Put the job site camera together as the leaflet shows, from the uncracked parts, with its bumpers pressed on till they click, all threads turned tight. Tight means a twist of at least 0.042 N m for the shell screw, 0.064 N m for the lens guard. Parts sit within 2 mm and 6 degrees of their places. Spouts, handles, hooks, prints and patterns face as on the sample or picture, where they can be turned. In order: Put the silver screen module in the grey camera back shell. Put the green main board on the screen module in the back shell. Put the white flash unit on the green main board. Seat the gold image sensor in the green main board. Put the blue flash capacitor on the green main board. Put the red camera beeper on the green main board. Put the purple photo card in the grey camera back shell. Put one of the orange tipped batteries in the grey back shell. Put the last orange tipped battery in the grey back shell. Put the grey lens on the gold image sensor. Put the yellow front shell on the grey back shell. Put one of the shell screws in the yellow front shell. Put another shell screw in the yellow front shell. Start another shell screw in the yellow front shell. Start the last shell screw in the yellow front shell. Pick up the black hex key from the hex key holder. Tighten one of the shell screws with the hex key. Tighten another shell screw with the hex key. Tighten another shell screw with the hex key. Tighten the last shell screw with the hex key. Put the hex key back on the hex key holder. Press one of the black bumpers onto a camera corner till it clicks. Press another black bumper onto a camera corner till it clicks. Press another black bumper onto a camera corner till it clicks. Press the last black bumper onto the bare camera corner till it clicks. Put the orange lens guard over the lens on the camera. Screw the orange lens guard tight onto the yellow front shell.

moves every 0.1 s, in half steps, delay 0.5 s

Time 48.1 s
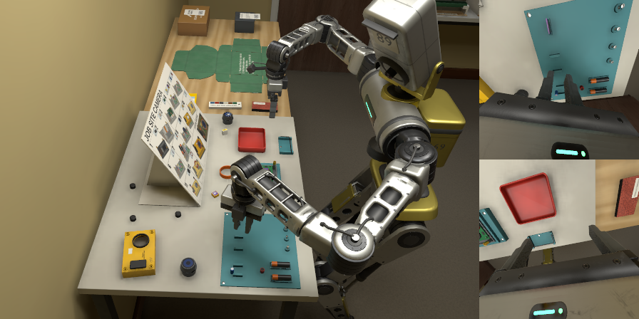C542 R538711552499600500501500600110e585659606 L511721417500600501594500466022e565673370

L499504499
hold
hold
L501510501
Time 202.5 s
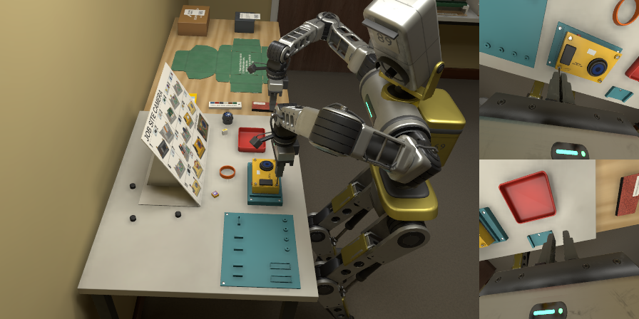C542 R538711552500600500502500600016e586656606 L539714467500600500502500600002e553624405

L499506499501620499500
L499506499501620499500e493522490
L500506500500618500500
L500506500499618501500
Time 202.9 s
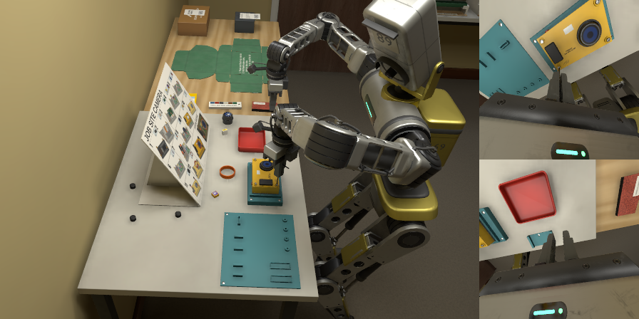C542 R538712552500600500502500600016e586656606 L539714466500600500579500562002e551630402

L500506500500618500500e496520493
L500506500501618499500
L501506499500620500500e496518493
L501506499500620500500
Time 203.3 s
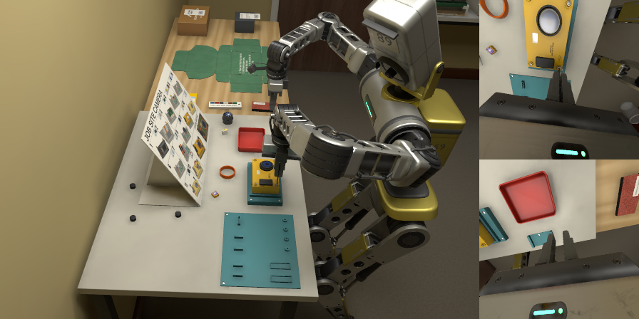C542 R538711552500600500502500600016e586656606 L539714466500600500598500478002e549634399

L501506499500618500500e497516494
L500506500500618500500
L500504500500620500500
L501500499499604499500e497512497
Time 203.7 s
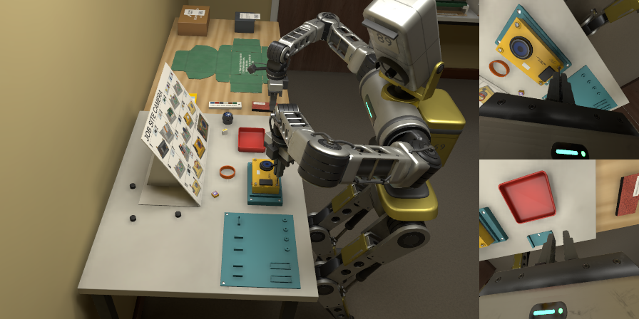C542 R538712552500600500502500600016e586656606 L538714467500600500546500411002e548639398

L501492499500520500500
L501486499500432500500e506480500
L499488499500390500500e506478503
L499496499499382499500e504480507
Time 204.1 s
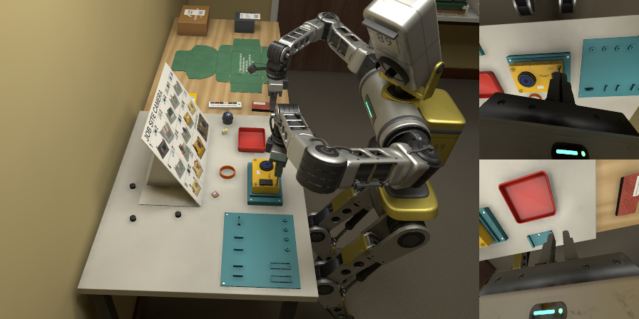C542 R538712552500600500502500600016e586656606 L538714467499600500470500404002e548642397

L500500500499380499500
L500498500500382500500e504482504
L500500500500382500500
L500500500500382500500e506480506
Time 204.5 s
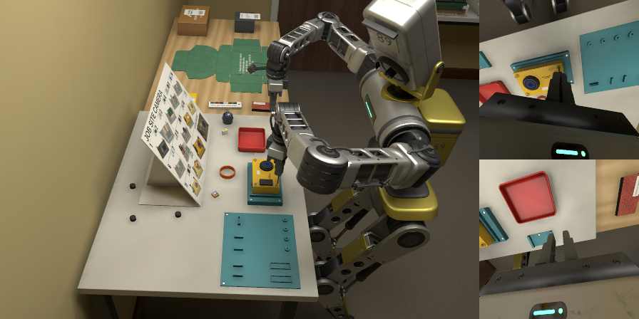C542 R538711552500600500502500600016e586656606 L539712466500600500464500407002e548642396

L500500500500380500500
L501500501500380500500e507476507
L503500500500382500500
L500500500500382500500e507476510
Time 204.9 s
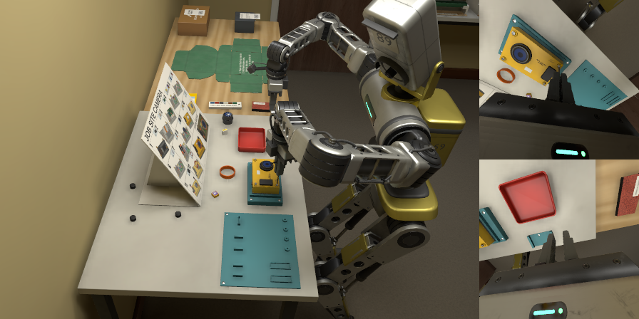C542 R538711552500600500502500600016e586656606 L538712466500600500551500414002e549638397

L500500500500382500500
L500500500500382500500e509474514
L501500501501380499500
L501500501501380499500e510472515
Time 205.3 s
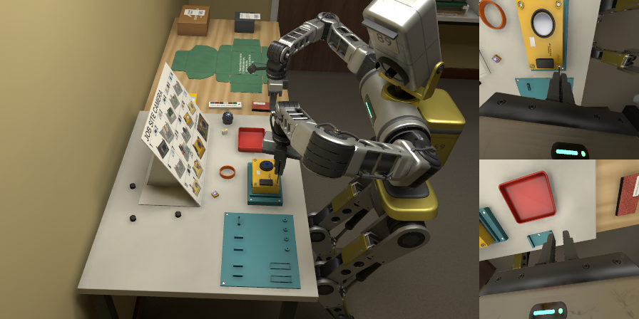C542 R538712552500600500502500600016e586656606 L539712466500600500599500486002e550633399

L500500500500382500500
L499500501500382500500e513470521
L499500501500382500500
L500500500500382500500e516470524
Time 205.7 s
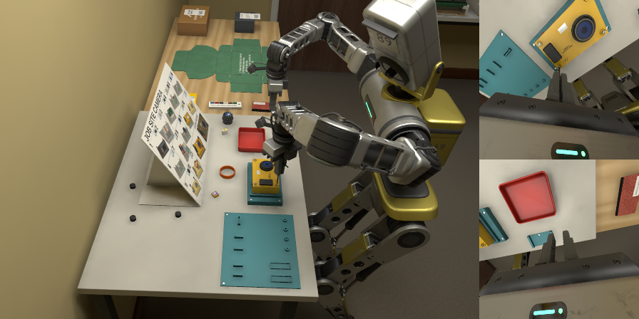C542 R538712552500600500502500600016e586656606 L539712466500600500573500568002e552628402

L500502500500380500500
L500504500500380500500e517468531
L500504500501382499500
L500502500501390499500e519470535
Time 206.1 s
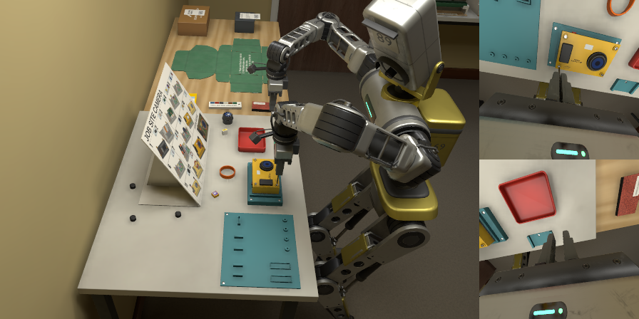C542 R538712552500600500502500600016e586656606 L539712467500600500493500600002e554622405

L500502500500432500500
L499500501499476501500
L500500500500496500500
hold
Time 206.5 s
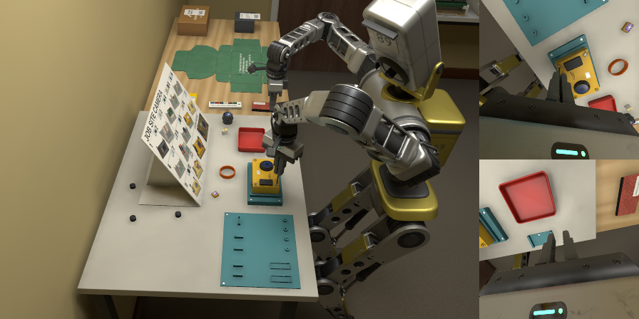C542 R538712552500600500502500600016e586656606 L539712467500600500417500556002e558615411

L500502500
L500508500
L500514500
L500510500499506499500
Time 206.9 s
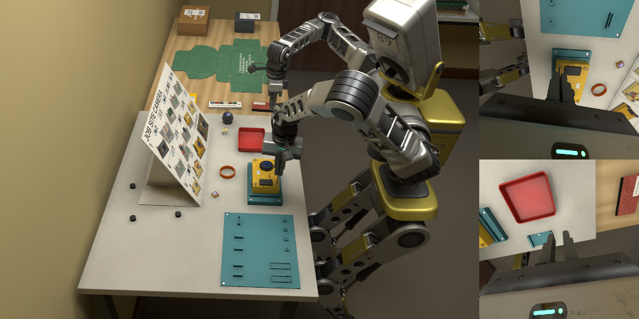C542 R538712552500600500502500600016e586656606 L539713467500600500402500518002e560611416

L500506500500512500500
hold
L500506500500504500500
hold
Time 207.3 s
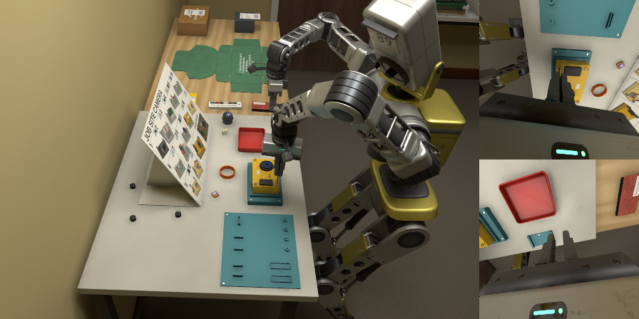C542 R538711552500600500502500600016e586656606 L539713467500600500402500518002e560611416

hold
L500506500500550500500e484522476
L501506499501598501500e471546452
L501506499501616499500
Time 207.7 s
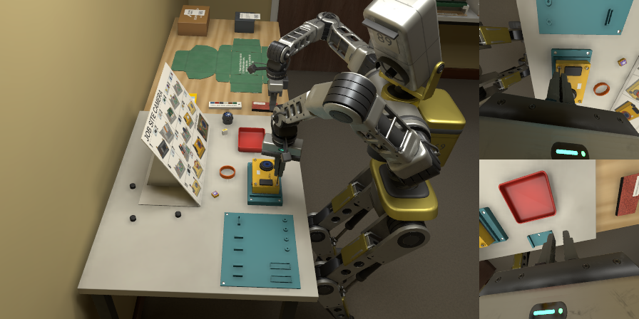C542 R538712552500600500502500600016e586656606 L539714467500600500403500523002e559612416

L500506500501618499500e480542466
L500506500500620500500
L500506500500620500500e486532478
L499506499501620499500
